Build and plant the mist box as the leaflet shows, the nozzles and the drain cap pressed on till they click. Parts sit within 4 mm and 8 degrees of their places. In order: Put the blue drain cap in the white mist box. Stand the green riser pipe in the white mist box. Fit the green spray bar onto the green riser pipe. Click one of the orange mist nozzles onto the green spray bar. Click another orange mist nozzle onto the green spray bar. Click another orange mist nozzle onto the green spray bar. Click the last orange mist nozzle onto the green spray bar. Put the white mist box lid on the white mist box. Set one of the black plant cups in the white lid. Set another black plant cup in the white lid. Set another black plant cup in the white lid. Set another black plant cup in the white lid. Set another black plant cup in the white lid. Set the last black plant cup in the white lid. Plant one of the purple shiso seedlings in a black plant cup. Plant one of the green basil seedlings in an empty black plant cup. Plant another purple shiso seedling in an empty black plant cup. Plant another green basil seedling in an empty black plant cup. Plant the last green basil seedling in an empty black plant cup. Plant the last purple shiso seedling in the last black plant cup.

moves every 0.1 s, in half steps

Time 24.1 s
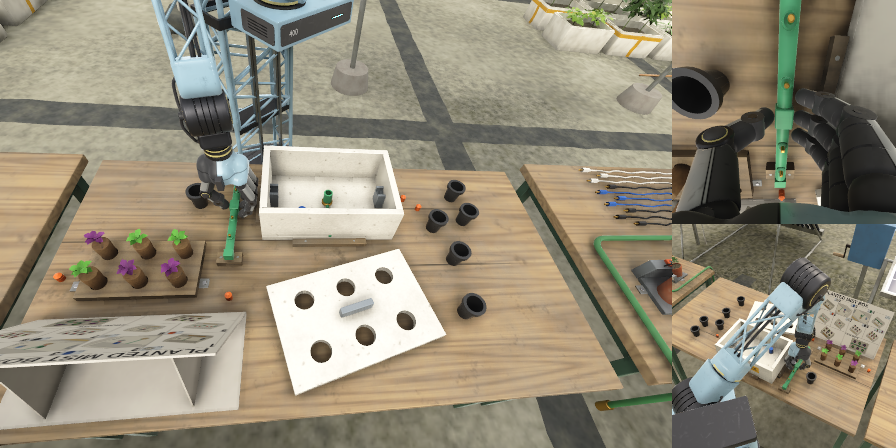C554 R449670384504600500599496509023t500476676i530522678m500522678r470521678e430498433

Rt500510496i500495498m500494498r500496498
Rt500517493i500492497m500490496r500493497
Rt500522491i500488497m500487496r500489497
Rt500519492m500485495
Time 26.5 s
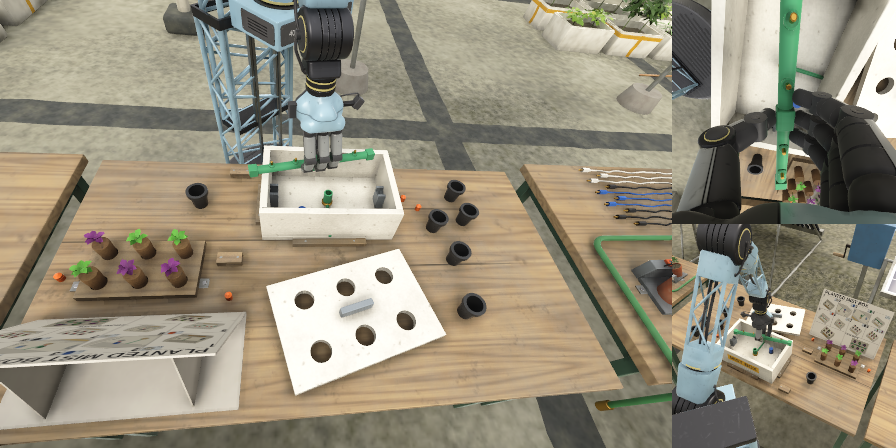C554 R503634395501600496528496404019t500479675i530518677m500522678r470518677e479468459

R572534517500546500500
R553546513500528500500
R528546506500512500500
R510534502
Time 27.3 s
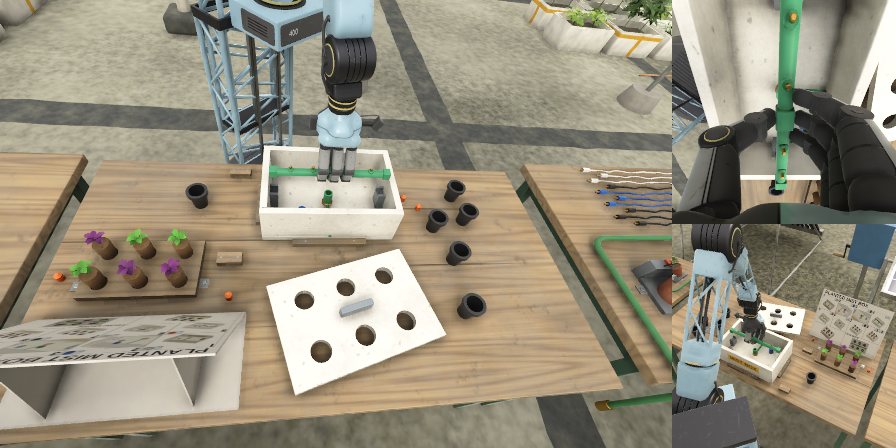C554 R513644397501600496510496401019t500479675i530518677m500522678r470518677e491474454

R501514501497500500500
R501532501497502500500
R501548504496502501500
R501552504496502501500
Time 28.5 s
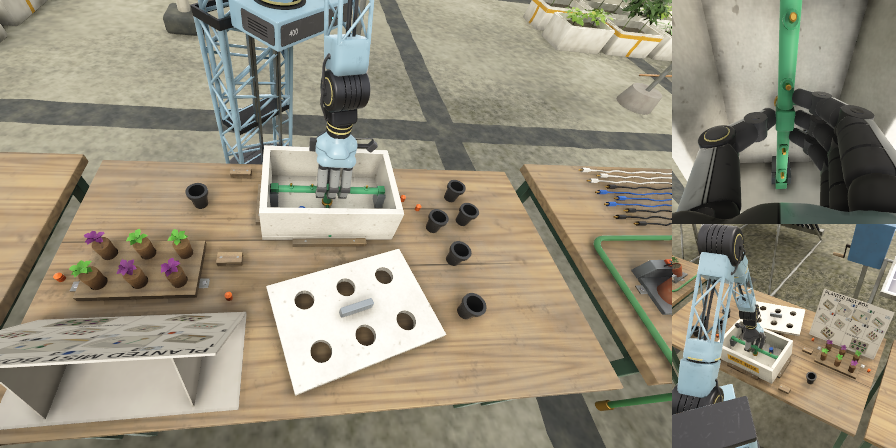C554 R513661398500600494509494401019t500479675i530518676m500522678r470519677e498485444

hold
hold
Rt500510497i500494498m500492498r500494498
R500498500t500501500i500499500m500499500r500499500
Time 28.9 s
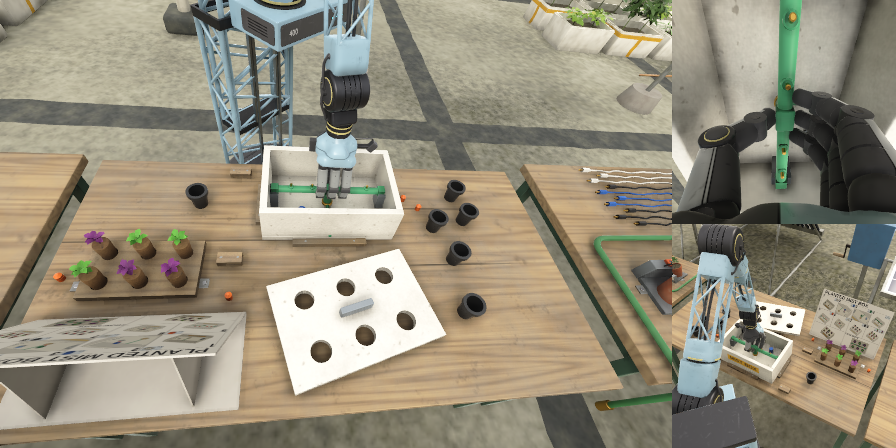C554 R513661398500600494509494401020t500478675i530518677m500522678r470519677e498485444

Rt500499500i500501500m500501500r500501500
hold
Ri500501500m500501500r500501500
Rt500500499i500501500m500501500r500501500
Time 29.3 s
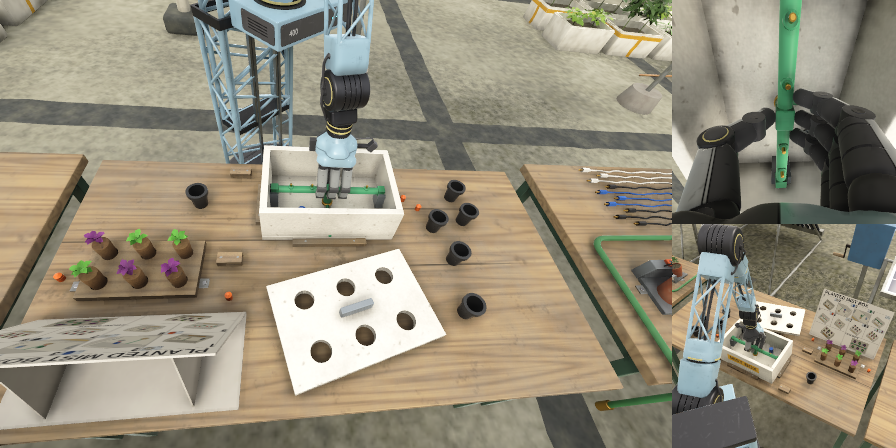C554 R513661398500600494509494401023t500477675i530520677m500524678r470520677e498485444

Rt500496500i500504500m500504500r500504500
R501494501t500491500i500508501m500507500r500508501
R501478501i500508501m500505500r500508501
R500456500i500506501
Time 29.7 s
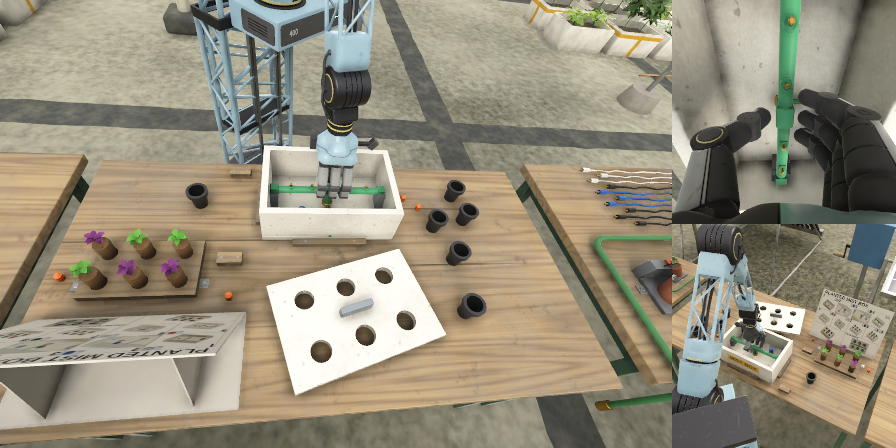C554 R513658398500600493509494401037t500469675i530527678m500529678r470528678e498483445

R499434501r500503500
R500424500t500499501i500502500
R500436500r500501500
R500458500i500501500
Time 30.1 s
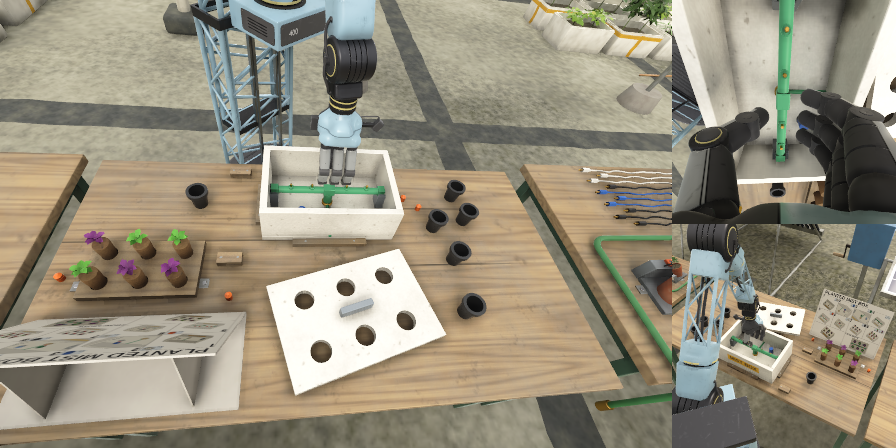C554 R513644398500600493509493401039t500468676i530530678m500530678r470529678e494475455

R500482500
hold
hold
Ri500501500m500501500r500501500
Rt500491503i500515504m500509502r500513503
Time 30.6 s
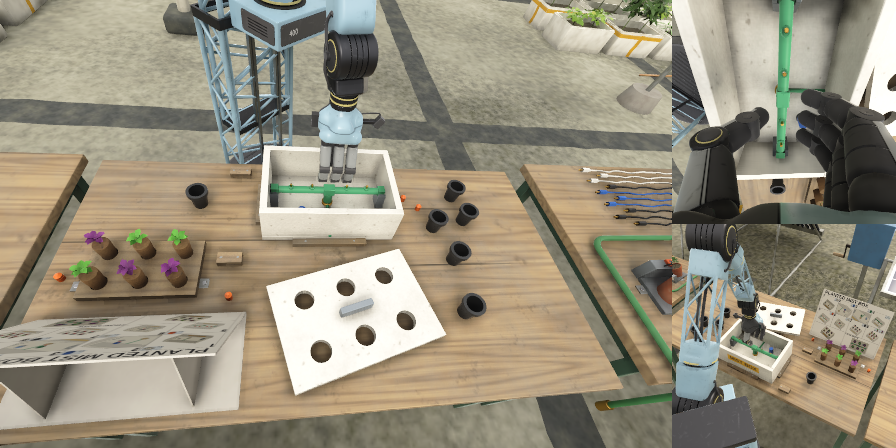C554 R513643398500600494509494401039t500468676i530530678m500530678r470530678e493473456

Rt500472506i500544503m500528505r500545503
Rt500453503i500567494m500547502r500568494
Rt500450497i500567482m500549497r500568482
Ri500550477m500533495r500550477
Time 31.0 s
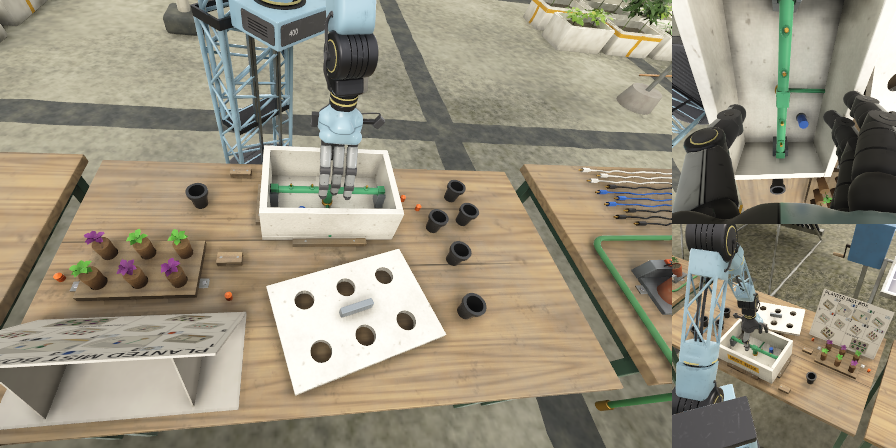C554 R513643398500600494509494401125t500427681i530596675m500575682r470596675e493473456

Rt500480494r500524486
Ri500514490m500505498r500514490
Rt500496498
R497498497t500500499m500499499
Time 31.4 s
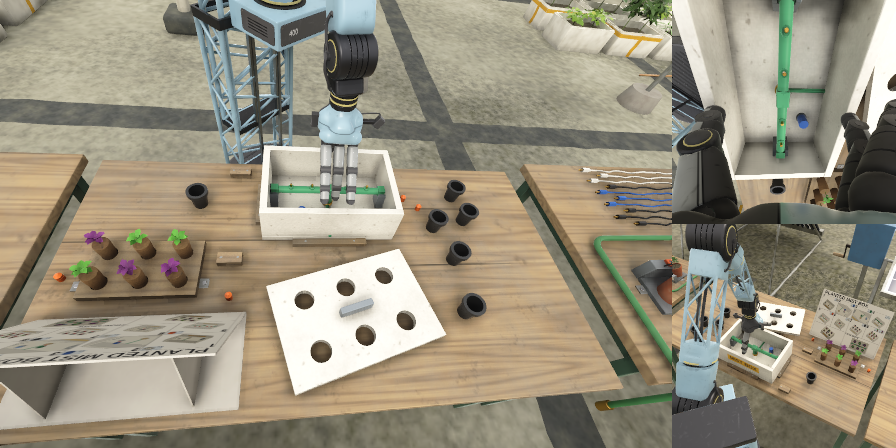C554 R513643398500600494509494401152t500408676i530624657m500590678r470624658e493473456

R488496484500494500500t500504500m500495500
R475492465500484500500t500507500m500492500
R460488447501464501500t500509500m500491500
R451486434503444503500t500510500m500490500
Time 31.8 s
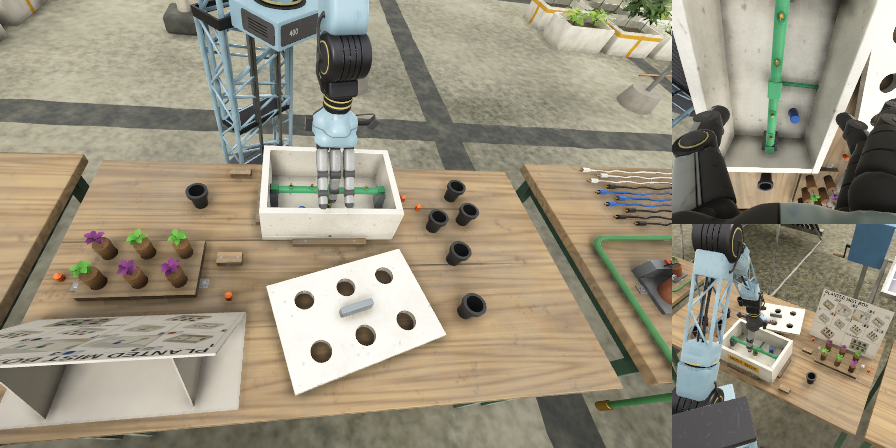C554 R508642392500600494521494402142t500416676i530623659m500581678r470625657e488474453

R447484427503432503500t500509500m500490500e415516460
R444484424503430503500t500508500m500490500
R441484421503430500500t500506500m500490500
R442490422503428500500t500506500m500489500
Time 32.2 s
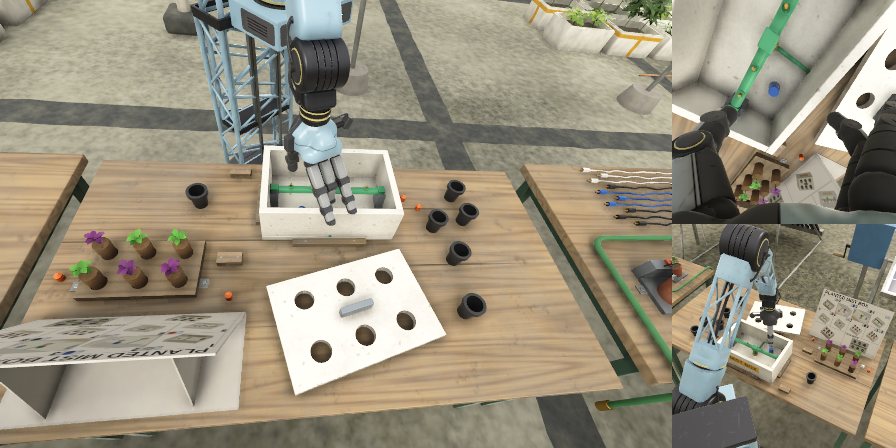C554 R497638377500600496565497424120t500426677i530623659m500568678r470625657e471478445

R442496419503428500500t500507499m500489500
R444502421501428501500t500508499m500489500
R444508421501430501500t500508499m500489500
R444512424501430499500t500508500m500489500
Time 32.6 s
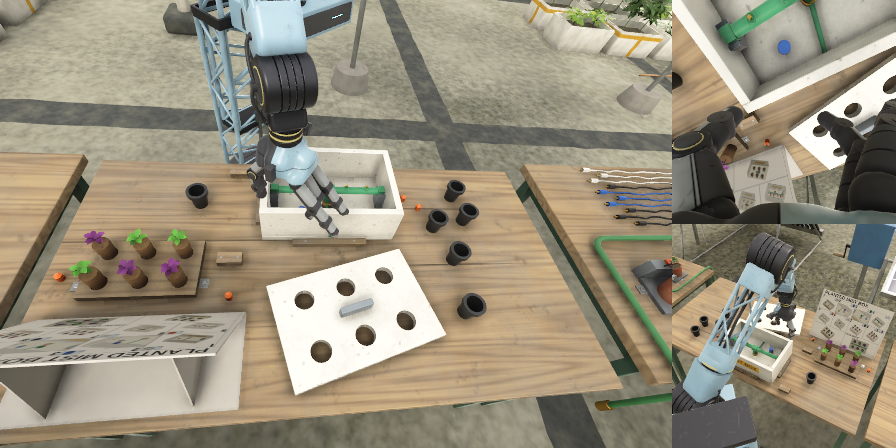C554 R485638360501600499594499466097t500434676i530623659m500555678r470625657e455486437

R444520424501428499500t500508500m500489500
R444526424501428499500t500509500m500488500
R448532425501428499500t500510500m500488500
R447536427500428497500t500510500m500488500
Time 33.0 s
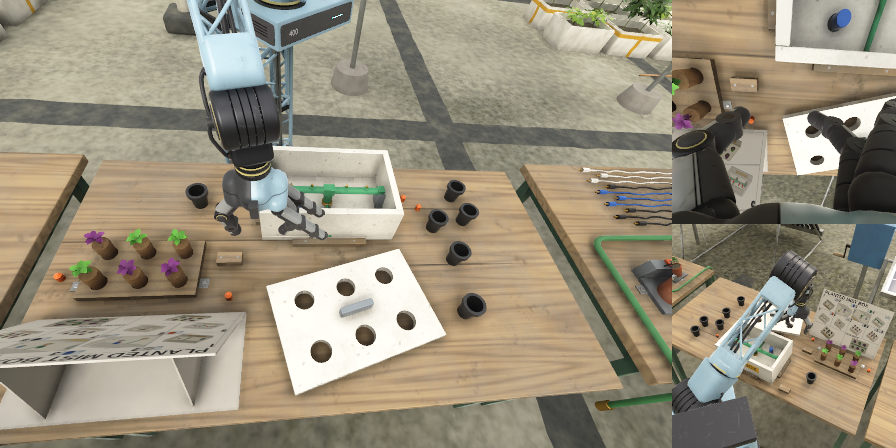C554 R474643345502600502599498516074t500443676i530623659m500541678r470625657e441500428

R445540428500428497500t500509500m500494500
R448542428500430497500t500510500m500495500
R452546430500430497500t500511500m500495500
R455550435500430497500t500512500
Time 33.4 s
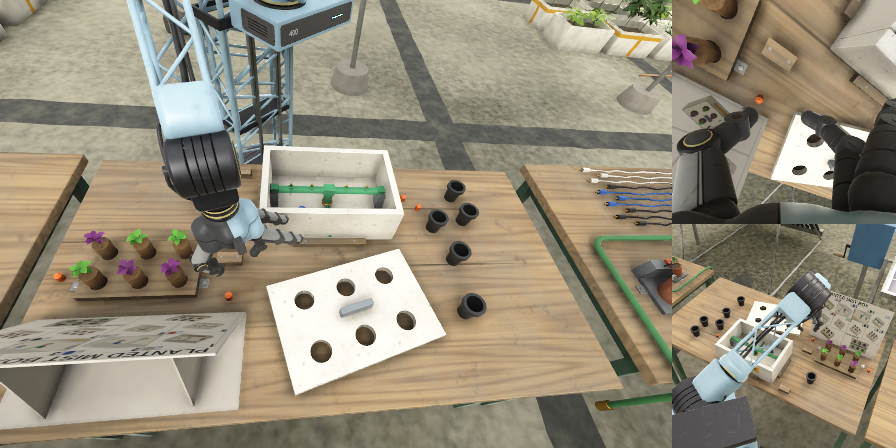C554 R463651330503600504578495562054t500455676i530623659m500533678r470625657e430519420

R460558447499446499500t500512500
R471562461499464499500t500502499m500496499
R488554478497482500500t500508498i500499501m500486496r500497503
R497538491t500503500i500502498m500501500r500499500e495532491
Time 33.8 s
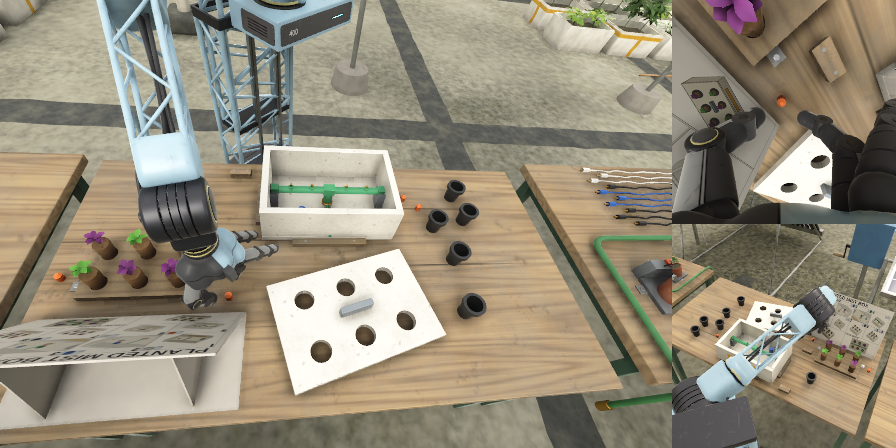C554 R456663322503600505557494582039t500464675i530623659m500525677r470624657e427535414

R501518499t500503500i500502498m500499500e496512498
Rt500502501m500507502r500502498
R501500501i500503497
hold
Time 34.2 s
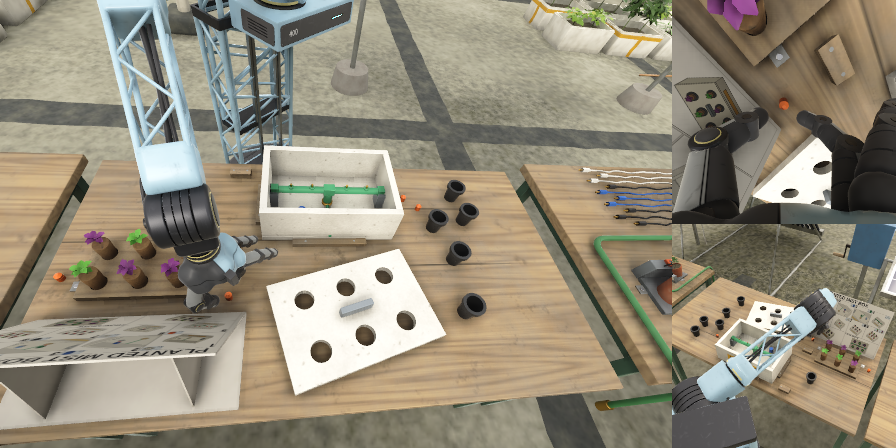C554 R456666322503600504557495582038t500467676i530622659m500528678r470625657e427537414

Rm500502500
hold
R501504501t500503500i500503498m500496500
R500514503t500505500m500495500
R498528504t500505500m500495500
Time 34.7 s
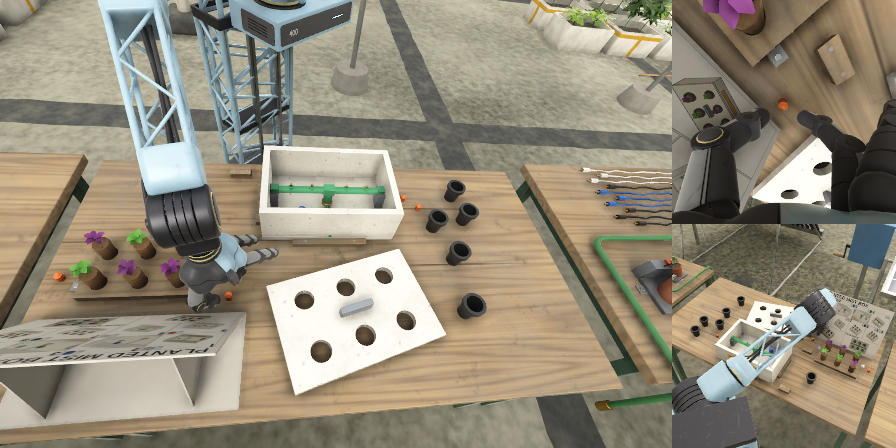C554 R456667322503600504557495582034t500470676i530623658m500527678r470625657e427537414

R499540501t500505500m500495500
R499538501t500505500m500495500
R501530501t500505500m500495500
R501516501t500505500m500495500
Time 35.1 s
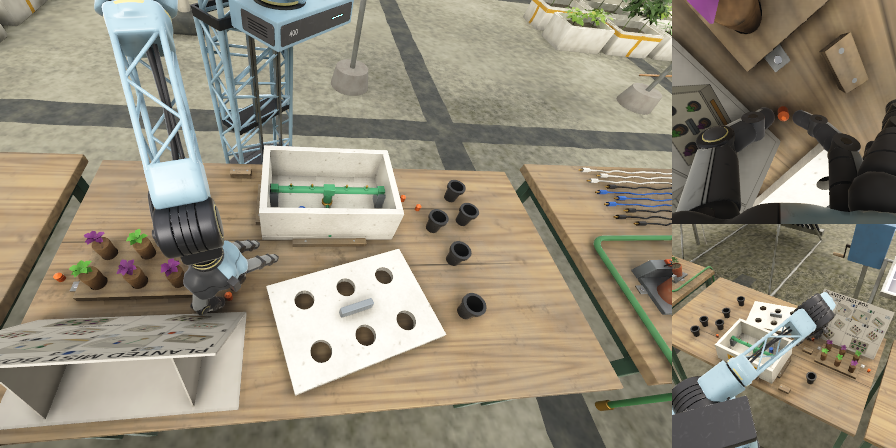C554 R456674322503600504557495582022t500476676i530625657m500521678r470625657e427542412

Rt500505500m500495500
Rt500505500m500495500
Rt500505500m500495500
Rt500504499m500494498
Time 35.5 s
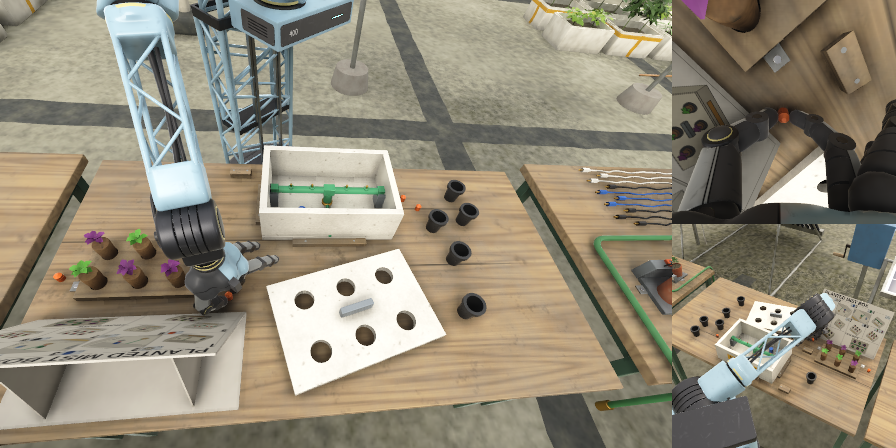C554 R456675322503600504557495582013t500480676i530625657m500517679r470625657e427542412

Rt500516493i500495505m500475488r500495505
R500492500t500527486i500493506m500459475r500493506
R500474500t500531483i500493506m500454470r500493506
R504446504500506500500i500490508r500492506
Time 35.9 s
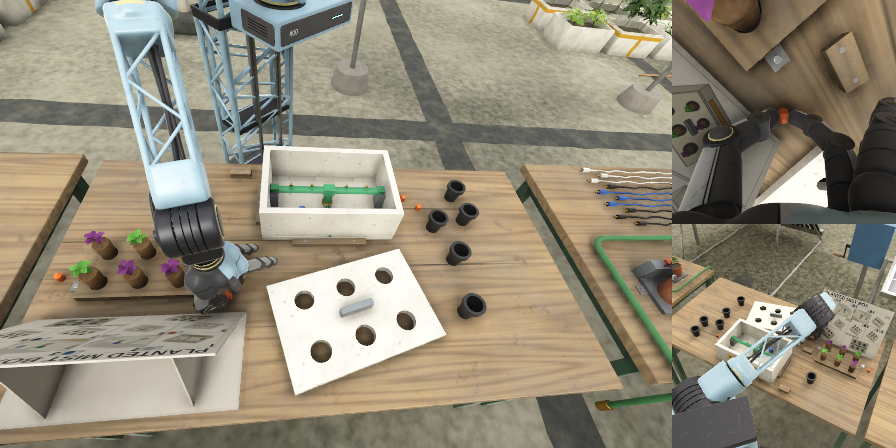C554 R456673322503600504557495582009t500483675i530616664m500515677r470619662e427541412

R515414513500516500500t500530484i500494505m500454470r500492506
R533398523500524500500i500496503r500492506
R550398535500528500500i500497502r500492505
R565410548500530500500r500492505e523408533
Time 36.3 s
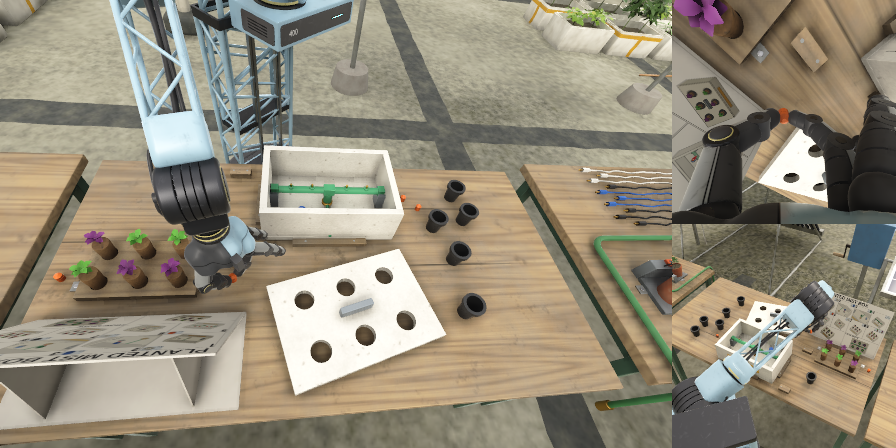C554 R462655326503600503568496573008t500483675i530610669m500515677r470609669e429524418

R574424560500530500500
R575438572503530500500i500498501r500494504
R570452585503530500500
R566464598501532499500i500497501r500497501
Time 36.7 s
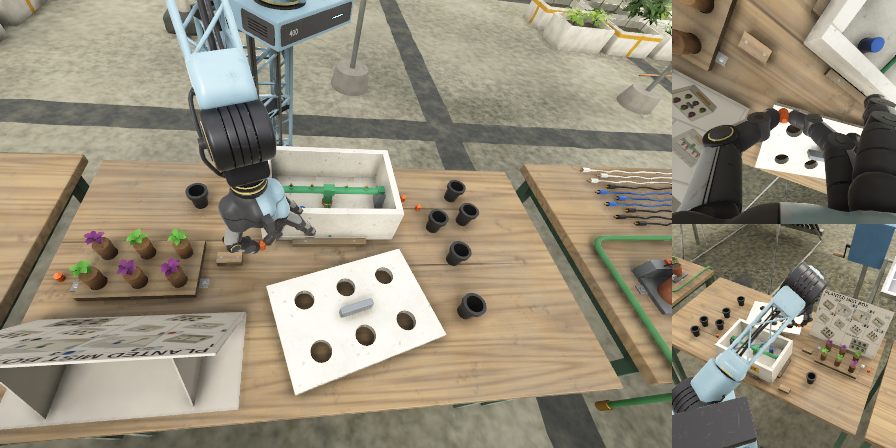C554 R477641340503600502582496556008t500483675i530607671m500515677r470602674e436506425

R558474605501532499500i500496502r500500499
R553482610501530499500i500495503r500500499
R548490611503528500500i500494503r500496501
R544496616503530500500r500494503e533440546
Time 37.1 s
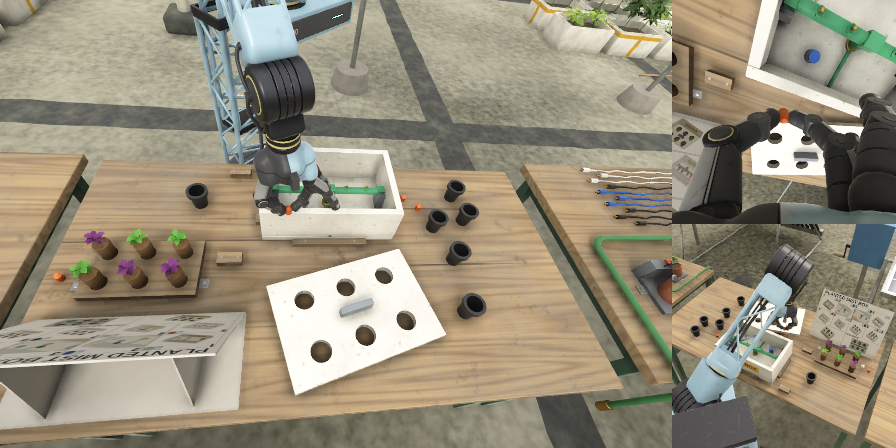C554 R488638362504600501593496537008t500483675i530601674m500515677r470599674e444490436

R541498616501530499500
R540502614501530499500i500497501
R540508611503530500500
R536520598503524500500i500497501
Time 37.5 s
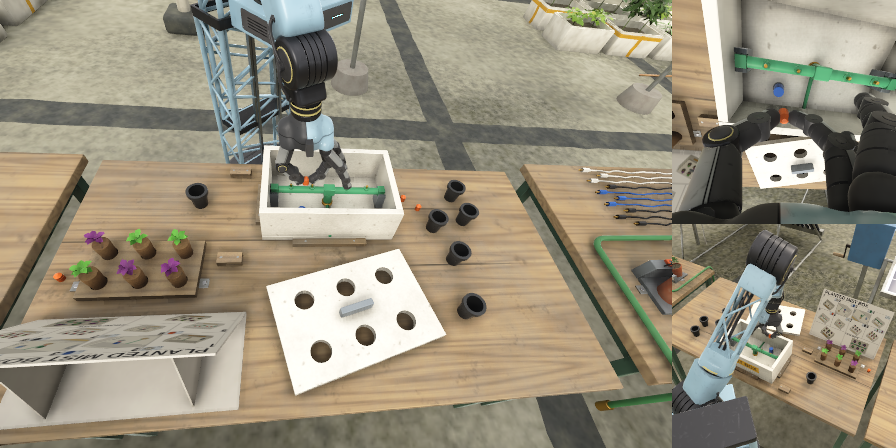C554 R497638386505600500599495516008t500483675i530596676m500515677r470595676e453479445

R527536571501514499500
R515544541501506499500
R505538517
R501524504
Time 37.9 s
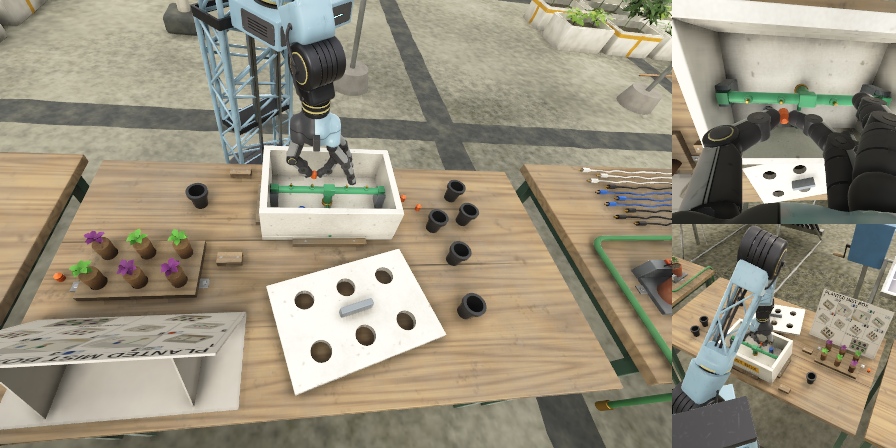C554 R501646396505600500599495509008t500483675i530595676m500515677r470595676e459479444

R500510500500500500500
R500502500
R500500500
hold
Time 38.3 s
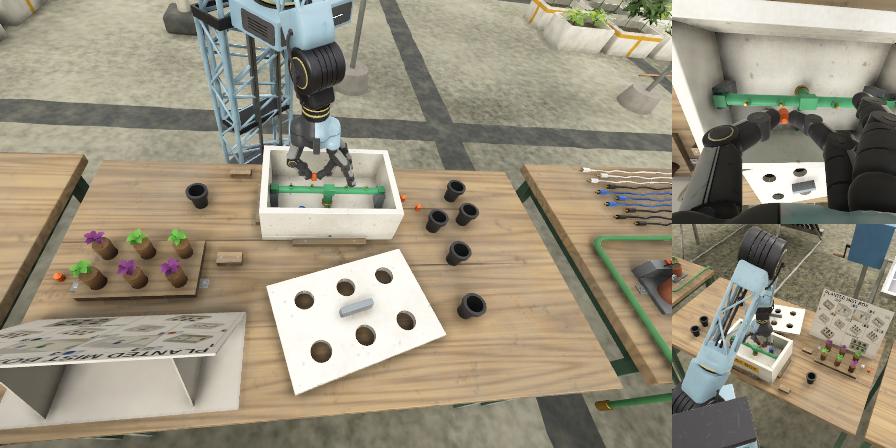C554 R501647396505600500599495509008t500483675i530595676m500515677r470595676e460480443

R497504500501500499500
R496514501503500494500
R496522501504500493500
R496526501
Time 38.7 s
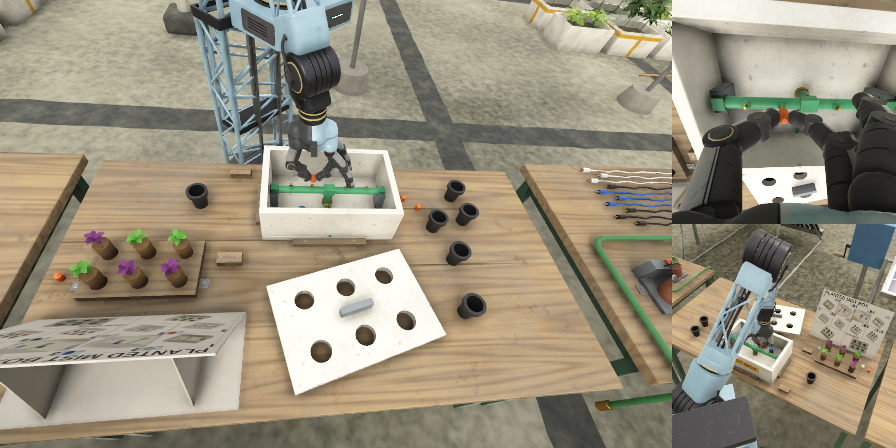C554 R500650396508600502599492509008t500483675i530595676m500515677r470595677e456482441

R500524500
R503522503
R501520501
R499520501
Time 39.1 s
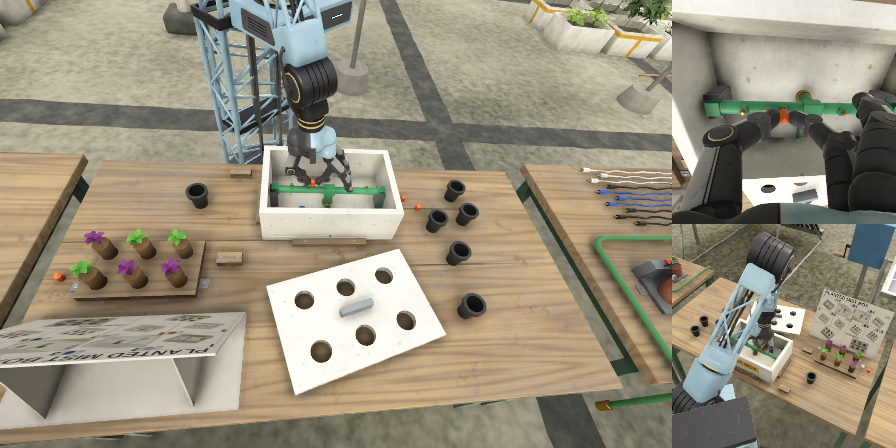C554 R500654396509600503599491509008t500483675i530595676m500515677r470595677e457485438

R499520501
hold
R500504500
R501498501
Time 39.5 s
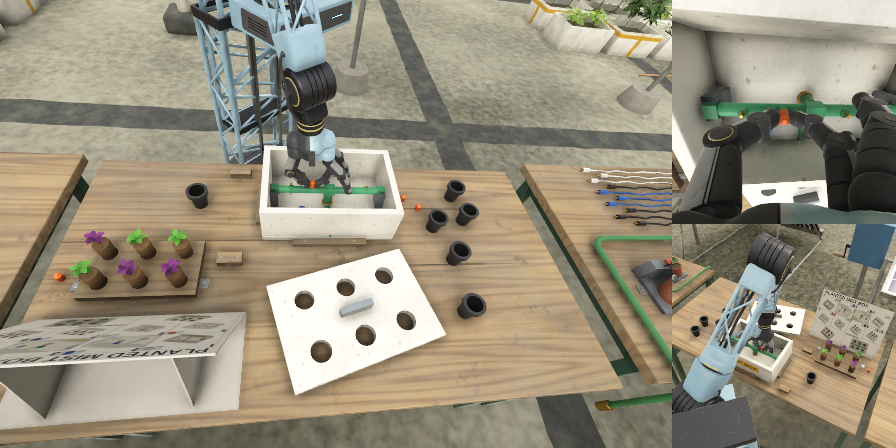C554 R500656396508600502599491509008t500483675i530595676m500515677r470595677e457486437

R501496501
hold
hold
hold
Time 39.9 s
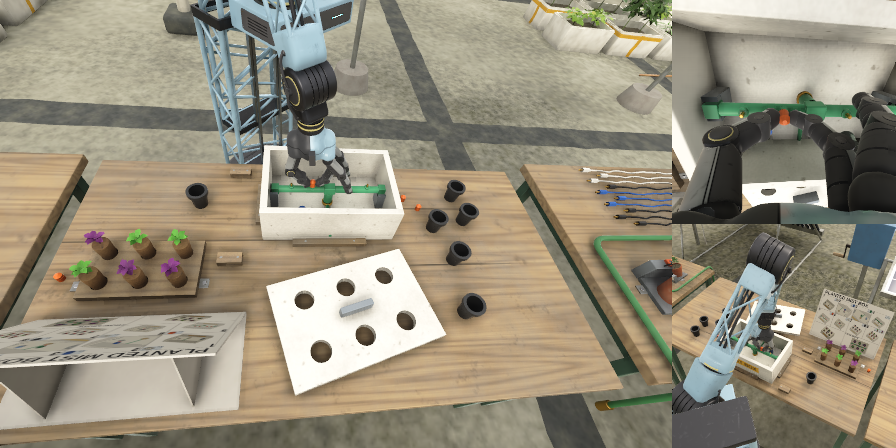C554 R500655396508600503599491509008t500483675i530595676m500515677r470595677e457486437

hold
R500498500
hold
hold
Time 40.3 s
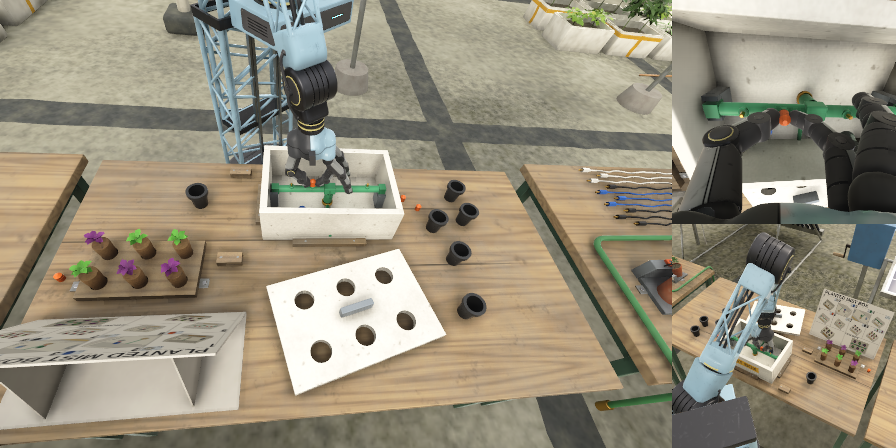C554 R500655396508600503599492509008t500484674i530595676m500515677r470595677e458485438

hold
Rt500524488m500461477
R500498500t500509496m500484493
Rt500499500m500499500
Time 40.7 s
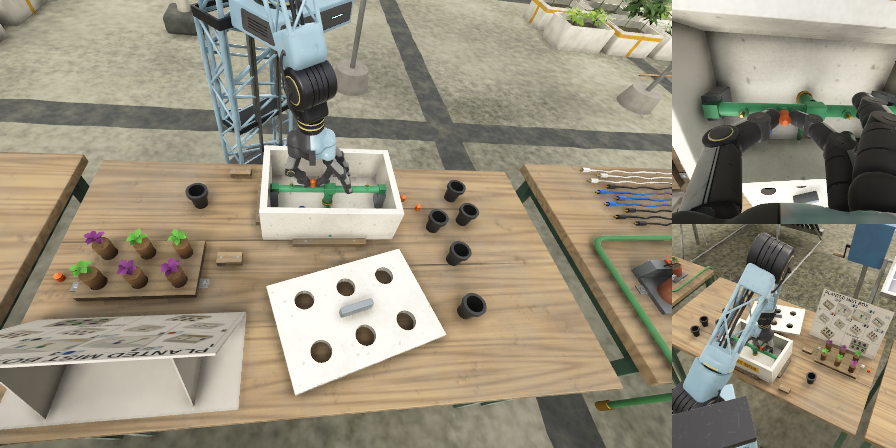C554 R500655396508600503599492509010t500483675i530595676m500516678r470595677e457485438

Rm500501500
Rt500499500
hold
Rt500498500m500501499
R500496500t500493500i500509496m500506499r500509496
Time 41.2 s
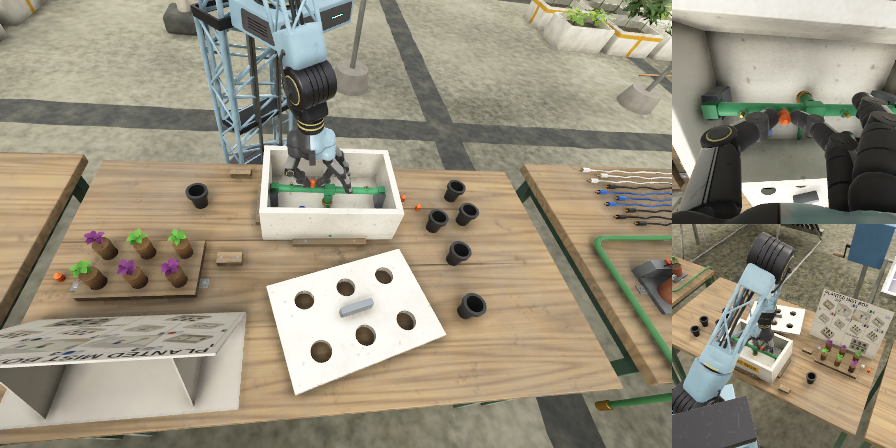C554 R500655396508600503599491509014t500481675i530595676m500518678r470595677e457485438

R500478500t500487500i500517491m500511499r500517491
R504458502500498500500t500487501i500517490m500511500r500521487
R531442506499484501500t500492501i500516489r500518487
R561438511499470501500i500514490
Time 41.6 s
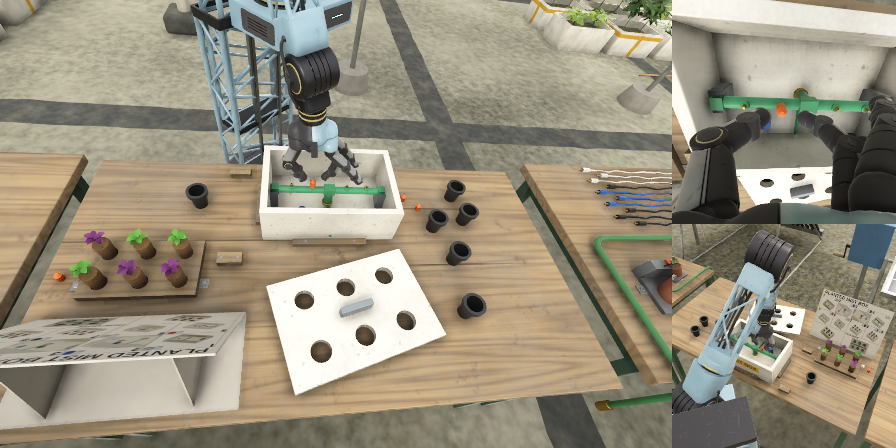C554 R502648397508600502599492513037t500468676i530613666m500529678r470616664e457481442

R592444515499456501500i500510492r500508493
R607458519499448501500i500506495r500505496
R614470521499444501500
R618478523499444501500r500501499e540512487
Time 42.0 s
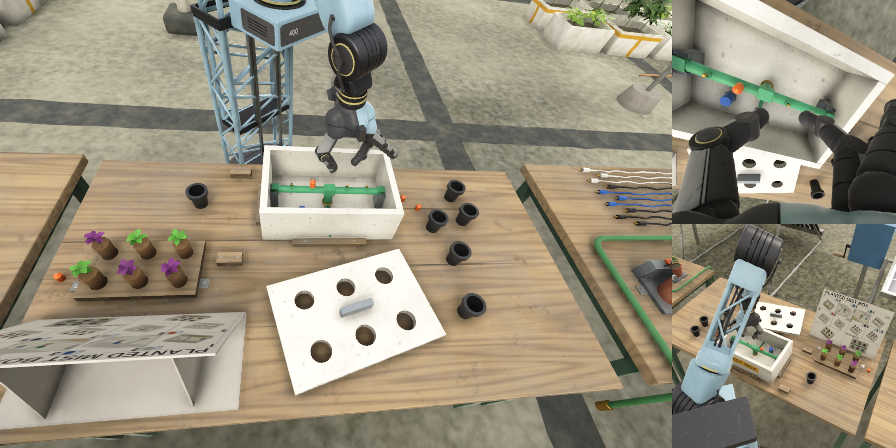C554 R523638400506600503589493546039t500468676i530624657m500530678r470625657e464478444

R617480521497444500500
R617486521497444500500r500500499
R618496523500444500500r500504497
R617510521500444500500
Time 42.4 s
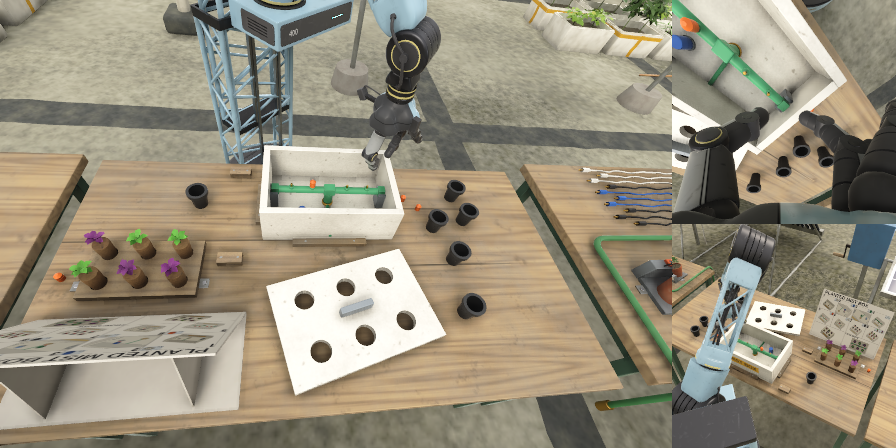C554 R547635405503600504563495577039t500468676i530625657m500530678r470622660e474483440

R607532519500446500500r500503497
R596554516500448500500
R575582514500458500500
R554600510499470499500
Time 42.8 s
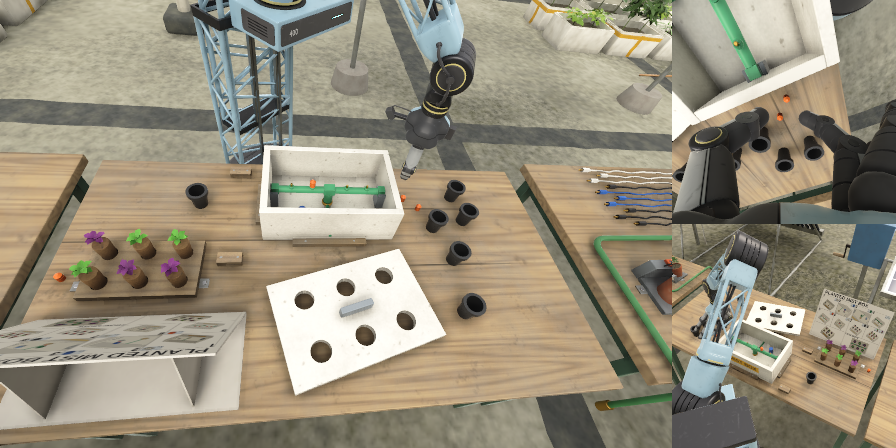C554 R567646408501600505532495595039t500468676i530625657m500530678r470625657e487496431

R530600508499484499500
R514586503
R503562500
R499540499e507526485
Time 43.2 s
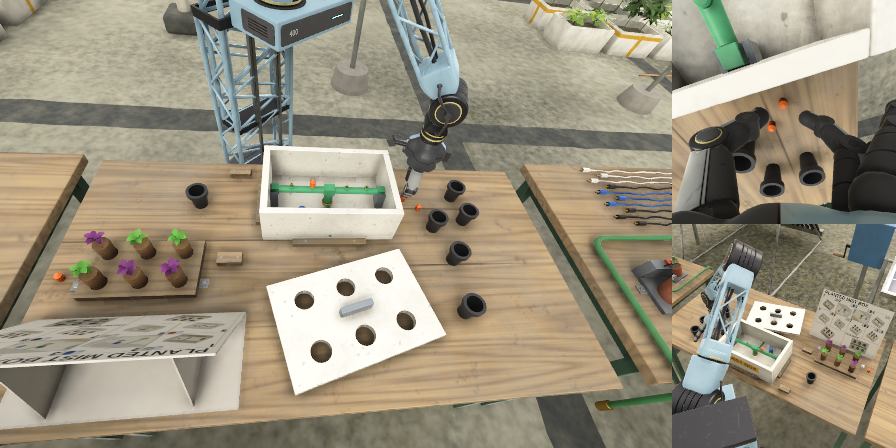C554 R571664409500600505525495597039t500468676i530625657m500530678r470625657e496508425

R500518500e499514490
Re497504497
hold
R499498501
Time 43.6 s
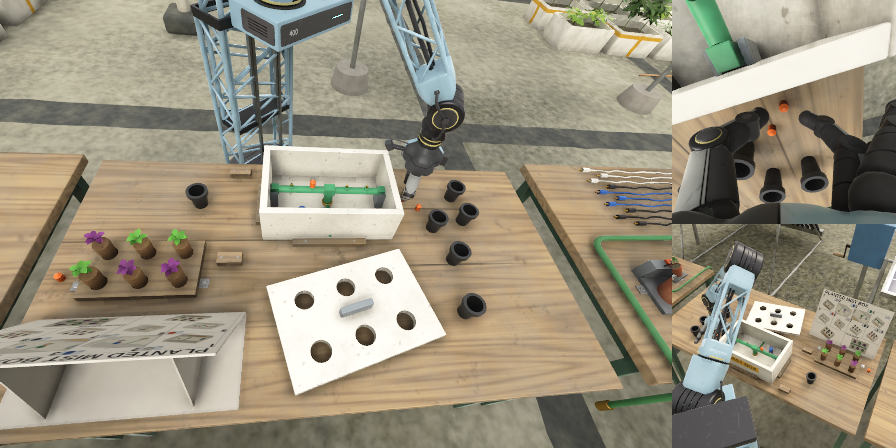C554 R571666409501600505525495597039t500468676i530625657m500530678r470625657e496510424

hold
hold
R504512502t500503500m500498500
R507524502t500505500m500496500
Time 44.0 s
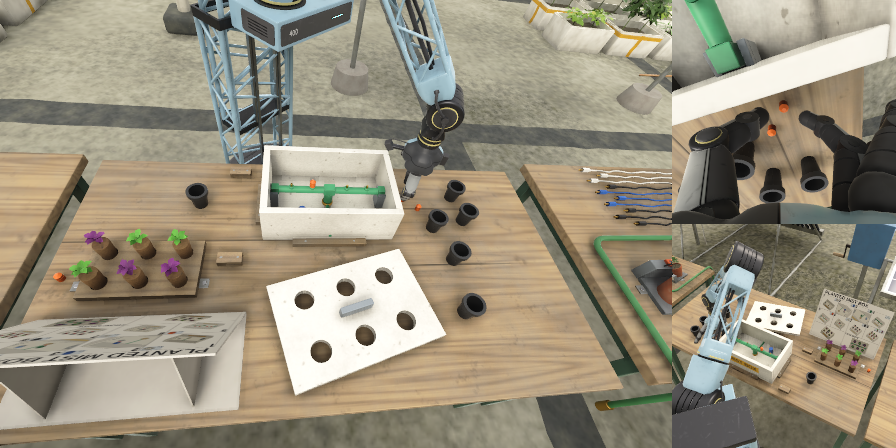C554 R571666409501600505526495597039t500468676i530625657m500530678r470625657e496510424

R507538502
R504542502t500505500m500496500
R501536501t500505500m500496500
R501524501t500505500m500496500
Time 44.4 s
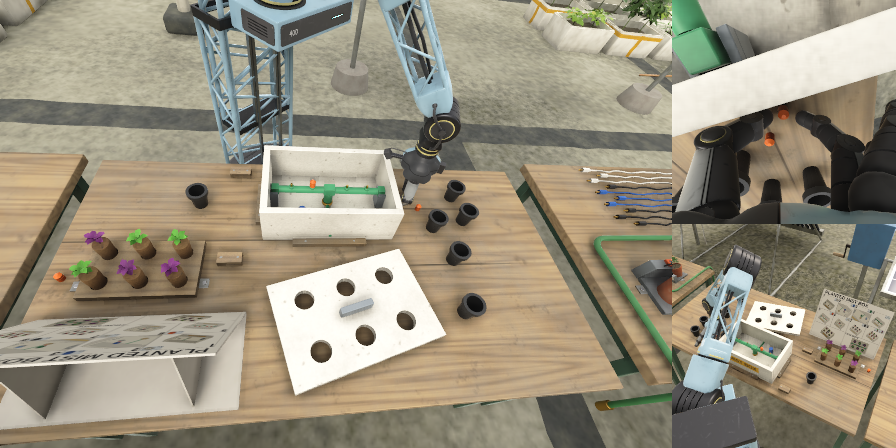C554 R572674409501600505526495597028t500474676i530625657m500525678r470625657e500515422

Rt500505500m500496500
Rt500505500m500496500
Rt500505500m500496500
Rt500505500m500496500
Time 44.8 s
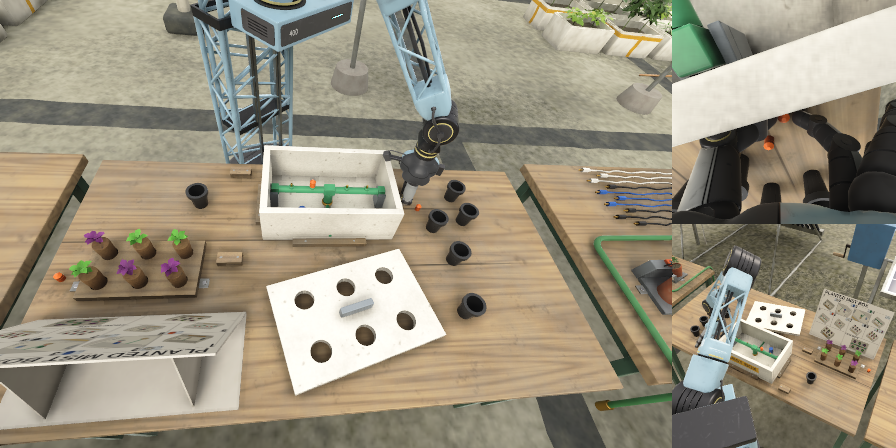C554 R572676409501600505526495597017t500480676i530625657m500520678r470625657e501516422

Rt500505500m500496500
R500498500t500505500m500496500
R500480500t500505498i500499501m500491497r500499501
R500456500t500517492i500495504m500473487r500494505
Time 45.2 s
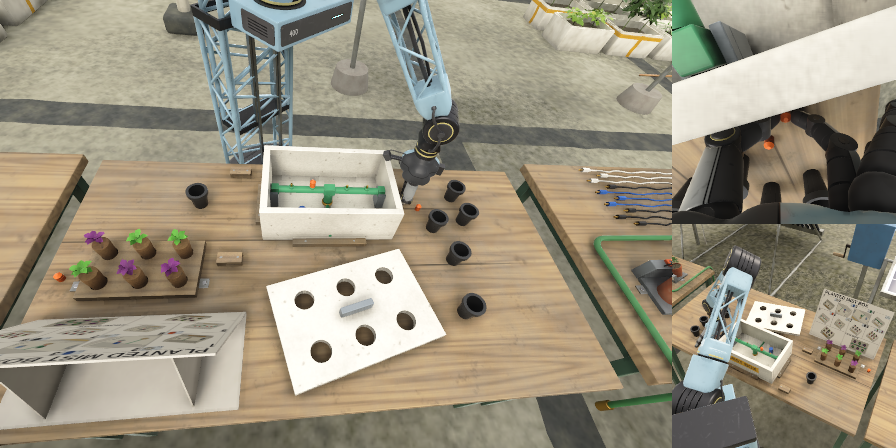C554 R572674409501600505526495597012t500483676i530624657m500518678r470624657e500515422

R497420500t500527484i500493506m500458474r500493506
R494396500500504500500t500530483i500492506m500455472r500492506
R492398497501524501500t500530483i500492506m500454471r500492506
R486416497501546504500t500529484i500492506r500492506
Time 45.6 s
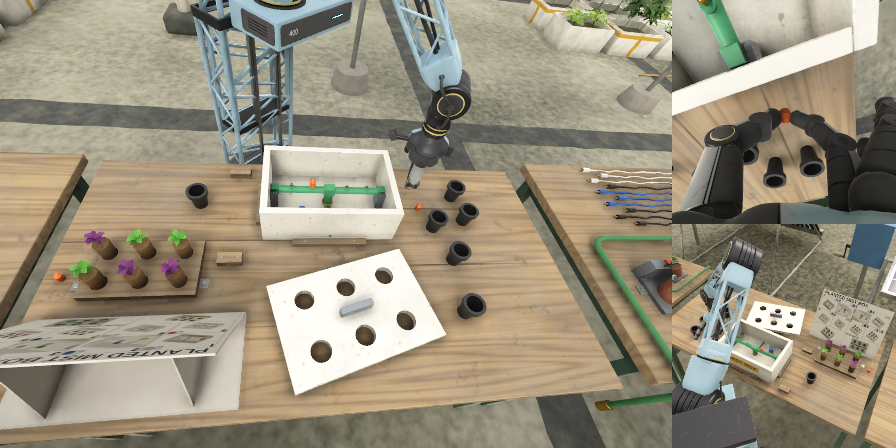C554 R571656409502600504531496595008t500485674i530615664m500517677r470615664e494502428

R486444497501564504500i500492505r500492505
R489458497500572506500i500492505r500492505
R487468498500576506500i500492505r500492505e511464534
R486470497500576506500i500492505r500492505
